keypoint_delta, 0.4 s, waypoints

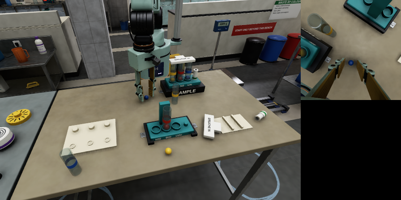R -33 475 659, 0 100 1, -80 0 -60, 52. Base. Camera 1369, -2 61 79, 100 2 0

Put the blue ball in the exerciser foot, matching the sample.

R500503500474499480524499517 B500500500
